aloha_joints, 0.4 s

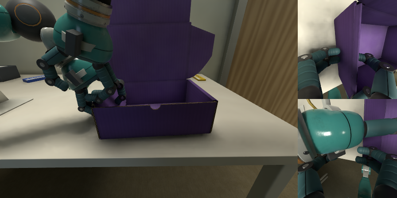R joints 104 28 -72 102 -108 70 7, 438 148 99, 17 39 -90, 5 -92 -39, 40, tips 0 -30 129, 12 29 130, -12 25 127. L joints 72 62 -53 109 -97 60 -32, 500 99 36, 14 -50 -86, -3 -87 50, 31, tips 0 24 130, 12 -24 131, -12 -24 131. Torso joints 414. Base. Head 0 24. Camera 192 0 199, 91 0 -41, 0 -100 0
[1.254, 1.088, -0.927, 1.906, -1.694, 1.052, -0.558, 0.24, 0.000, 0.024, 0.130, 0.012, -0.024, 0.131, -0.012, -0.024, 0.131, 1.813, 0.491, -1.258, 1.780, -1.892, 1.218, 0.118, 0.32, 0.000, -0.030, 0.129, 0.012, 0.029, 0.130, -0.012, 0.025, 0.127, 0.414, 0.000, 0.000, 0.000, 0.000, 0.420]

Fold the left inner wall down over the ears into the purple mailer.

[1.254, 1.086, -0.927, 1.905, -1.693, 1.051, -0.558, 0.23, 0.000, 0.022, 0.129, 0.012, -0.022, 0.130, -0.012, -0.022, 0.130, 1.804, 0.489, -1.265, 1.778, -1.902, 1.209, 0.119, 0.34, 0.000, -0.030, 0.129, 0.012, 0.029, 0.130, -0.012, 0.033, 0.133, 0.414, 0.000, 0.000, 0.000, -0.001, 0.420]
